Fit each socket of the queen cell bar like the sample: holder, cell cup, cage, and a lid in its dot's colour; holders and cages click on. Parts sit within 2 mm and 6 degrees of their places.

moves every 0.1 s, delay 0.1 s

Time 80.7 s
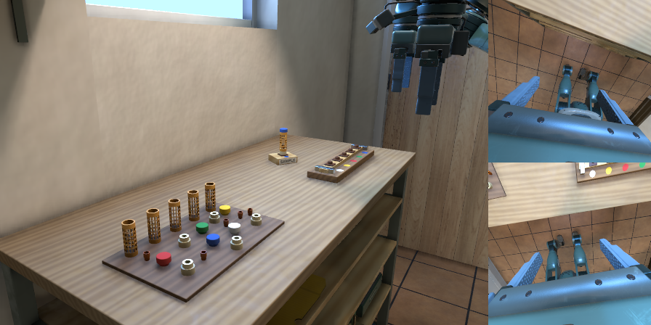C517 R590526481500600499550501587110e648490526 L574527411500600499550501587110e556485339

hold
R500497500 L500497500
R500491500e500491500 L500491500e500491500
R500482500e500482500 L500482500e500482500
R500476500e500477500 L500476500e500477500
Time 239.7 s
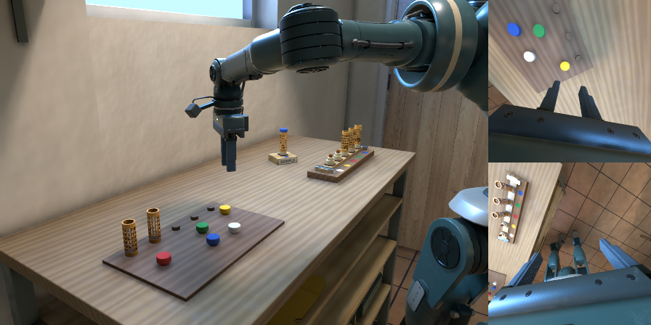C517 R662508539499600500600501510110e732472518 L488570464500600500472500596037e521499398

L460502459500495501500
L461502460500495501500
L461503460499496501500
L461503460499496500500e496506506
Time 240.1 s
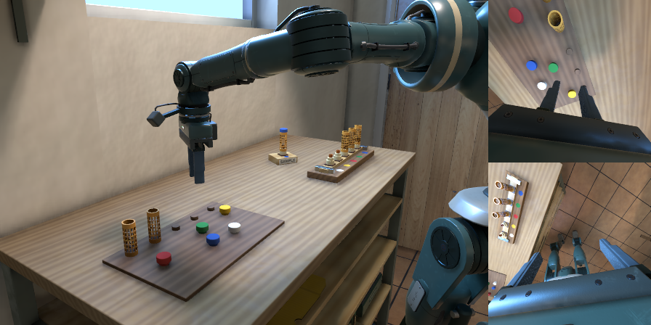C517 R662508539499600500600501510110e732471518 L471571447500600501466499594037e524500394

L461504461500495500500
L466507466500496501500
L473510473500497501500
L484512484
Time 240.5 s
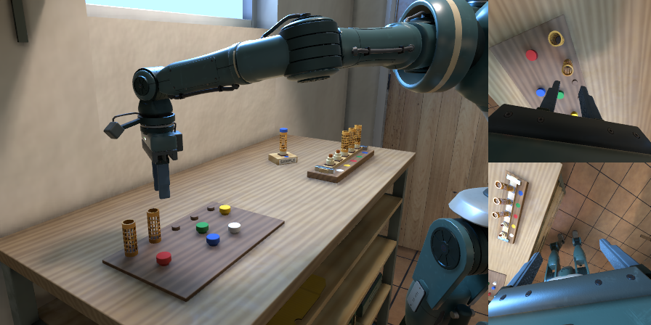C517 R662508539499600500600501510110e732472518 L454574429500600500460500592037e521502397

L493511494
L498507499
hold
L500500500
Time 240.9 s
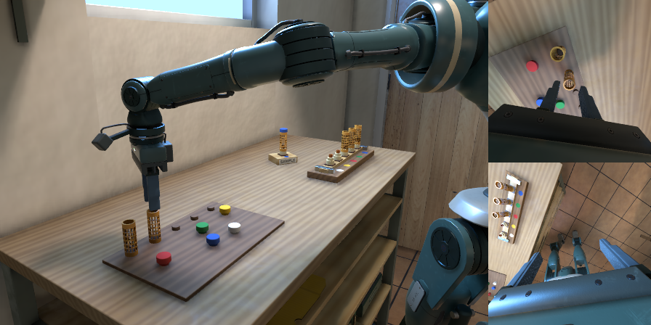C517 R662508539499600500600501510110e732472518 L451577426500600500459500591037e520504400

hold
L500501500
L500510500
L500519501
L500523501
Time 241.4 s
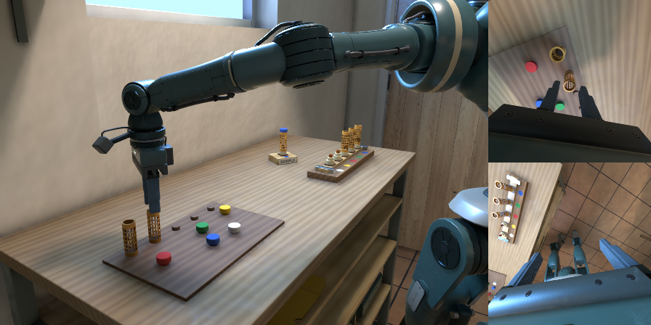C517 R662508539499600500600501510110e732472518 L451580426500600500459500591037e519505400

L500521501
L500516500500499500500
L500510500
L501505500
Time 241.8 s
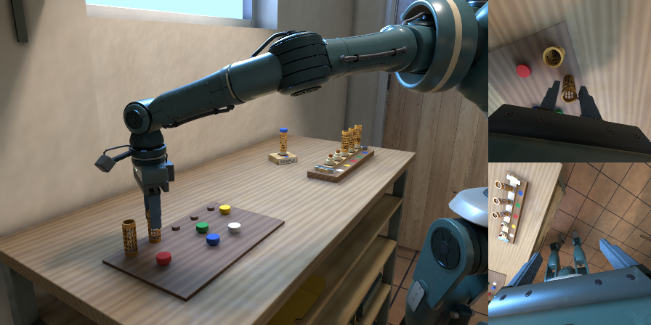C517 R662508539499600500600501510110e732472518 L451588426500600500458500591037e518508402

hold
L500500500
L499499500500500500485
hold
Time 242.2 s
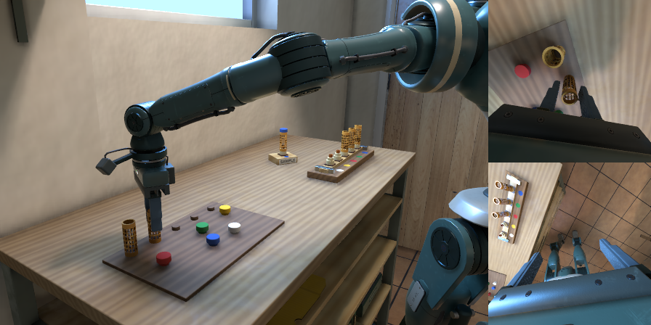C517 R662508539499600500600501510110e732472518 L451589426500600500458500591037e518508403

L500500500
hold
hold
L500500500500500500497
L500500500500500500497
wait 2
L500492500e502500497
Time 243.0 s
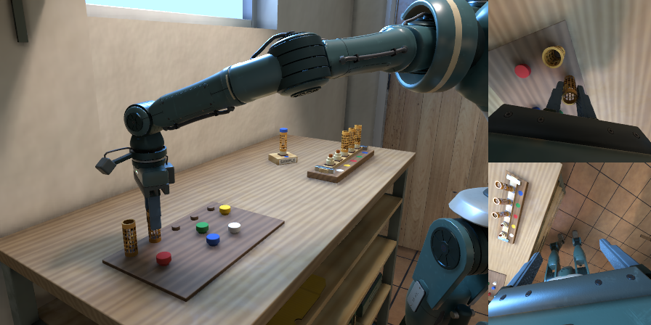C517 R662508539499600500600501510110e732472518 L451588426500600500458500591024e518508403

L502484503500501500500e504496494
L512481513500502500500e506491490
L522483523500503500500e507488488
L530488533500504500500e508490488
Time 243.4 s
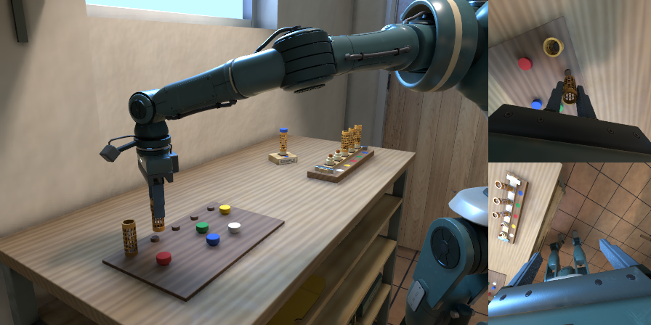C517 R662508539499600500600501510110e732471518 L453583429500600500460500592024e520506400

L535492539500505500500e505493492
L538494542500505500500e503494495
L539495541500505499500e500495500
L539496542500505499500e498496502
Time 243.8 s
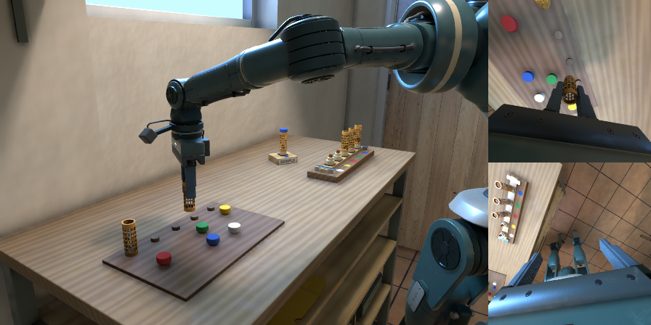C517 R662508539500600500600500510110e732472518 L469579446499600500466500594024e522502396

L539496543500505499500e496497505
L540497541500505500500e494499508
L539495541500505500500e492499511
L539495541500505499500e489501516
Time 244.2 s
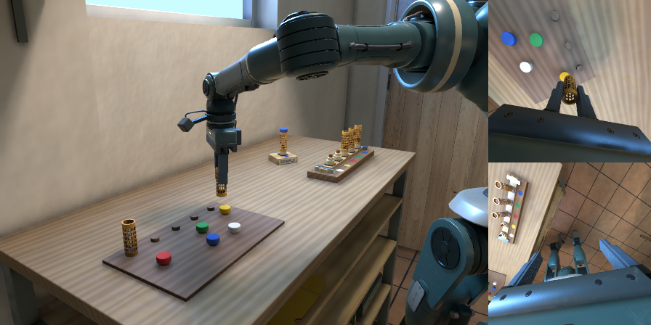C517 R662508539499600500600501510110e732472518 L486577463499600500473500596024e521501398

L539495541500505499500
L540495542500505500500
L540496541500505500500
L540496540500505499500
